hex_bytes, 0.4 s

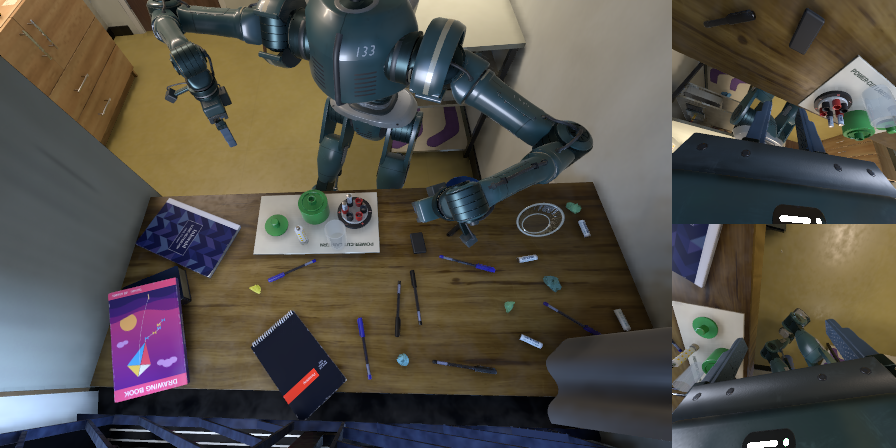R -367 637 627, 0 100 -1, -40 1 92, 110. L 163 682 372, -13 88 46, -96 1 -30, 34. Base. Camera 839, -8 90 44, 100 9 0

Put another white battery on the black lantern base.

800800800800800800000BCC47674782EB46866AEE800800800
